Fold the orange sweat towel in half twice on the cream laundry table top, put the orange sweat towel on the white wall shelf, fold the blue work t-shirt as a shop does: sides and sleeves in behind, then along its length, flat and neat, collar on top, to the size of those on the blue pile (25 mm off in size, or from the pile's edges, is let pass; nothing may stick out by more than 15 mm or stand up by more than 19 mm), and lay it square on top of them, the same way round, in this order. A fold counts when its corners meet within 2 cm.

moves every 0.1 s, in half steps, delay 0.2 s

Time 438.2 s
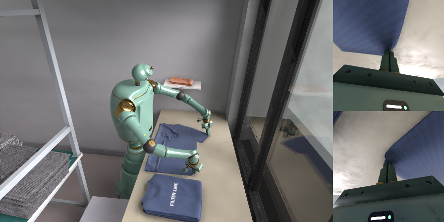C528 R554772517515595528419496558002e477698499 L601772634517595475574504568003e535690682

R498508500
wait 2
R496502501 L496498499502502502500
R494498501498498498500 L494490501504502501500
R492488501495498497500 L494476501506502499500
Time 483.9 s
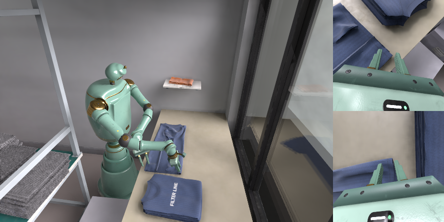C528 R526763514535594504487509401032e436697513 L464761522534576446411507454036e463695618

R500526500 L498528500
R500522500 L500524500
R498516500 L498516500
R498508502 L498506500
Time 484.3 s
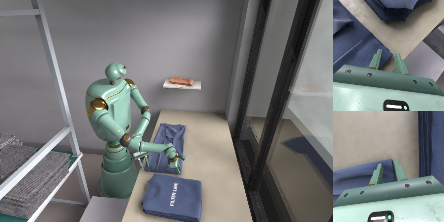C528 R526769514535594504487509401032e437699516 L464768521535576446412508454036e459700618

hold
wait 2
L500500502
L500504502
L498506500
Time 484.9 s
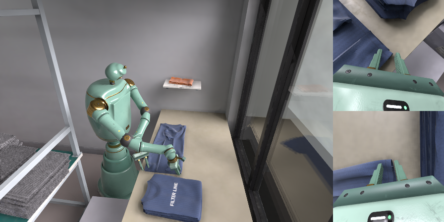C528 R526770514535594504487509401032e437699516 L464768521535576446412508454036e458700618

L498504500
L500504500
L500506500
L498506500
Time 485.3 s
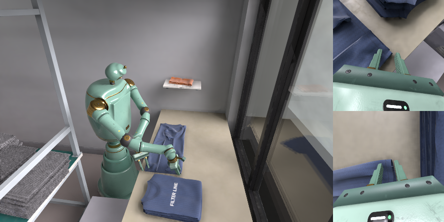C528 R526770514535594504487509401032e437699516 L464770521535576446412508454036e458701618

hold
hold
hold
hold
hold
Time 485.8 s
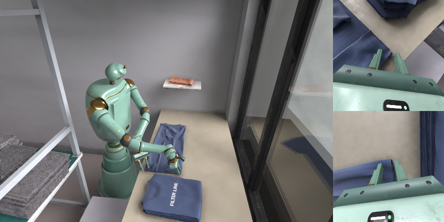C528 R526770514535594504487509401032e437699516 L464770521536576445412508454036e457701618

R500500500
R500504500
R500506500
R500506498
R500506498
R500506500
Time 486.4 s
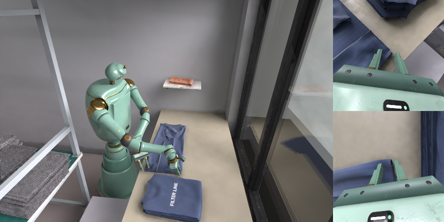C528 R526771514535594504487509401032e438699517 L464770521536576445412508454036e457701618

R500506500
R500508500
hold
R500506500
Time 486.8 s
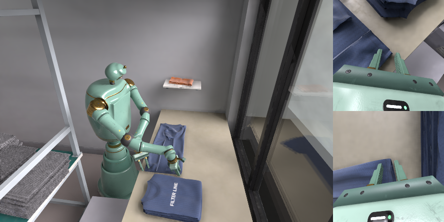C528 R526772514535593504487509401032e438699518 L464770521536576445412509454036e457701617

hold
hold
R500506500502500500496 L500506500502502502496
R500506502 L500506502
R498506502500500500495 L503506504500500502495
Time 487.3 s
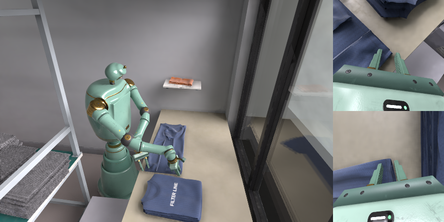C528 R526772514535594504487509401030e438699518 L464770521536576445412509454035e457701617

L505506503
R498506502500500502496 L505506503500500502494
L505506503
R500506502500500500495 L504506501502500500496
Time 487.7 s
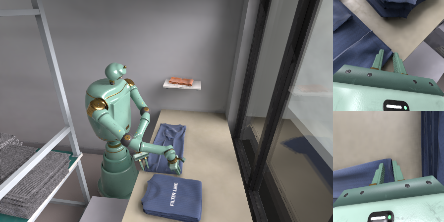C528 R526772515536593505487510401020e438700518 L465770522535576445411508454022e458701618

L505506503
R498508502498500500496 L504506501500500502495
L505506503
R498506502500500502497 L502506502500500502496
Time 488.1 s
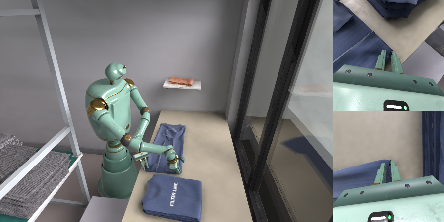C528 R526771515536593505487510401011e438700518 L465770522536576445411509454013e458701618

L504506501
R500508500500500500497 L504506501502500502497
L505506503
R498506502
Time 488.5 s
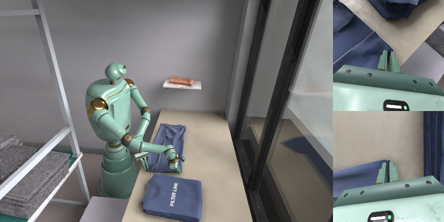C528 R527771516535593505487510401004e438700518 L466770522535576445411508455003e459701619

R498508502498500502500 L507506503
hold
R500506502500500502490
hold
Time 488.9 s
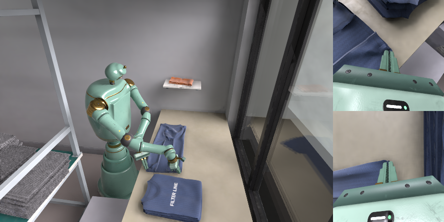C528 R527771516535593504486510401004e438700518 L466770522535576445411508455003e459700619

L504508501
hold
hold
R498502500498498500500 L505504503500498500500
R498498500496498501500 L505500503500496502500
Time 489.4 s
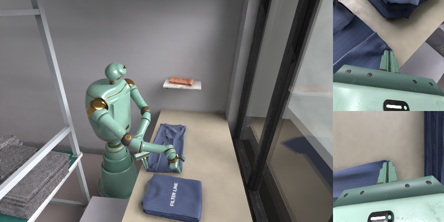C528 R527771516535594505486510401003e438699519 L466770522535576445411508455003e459700619

R500490502496496501500 L503492504500496502500
R501482504494496501500 L501484504498496502500
R499474508 L501478506499496504500
R499472510498498500500 L501476510499496506500
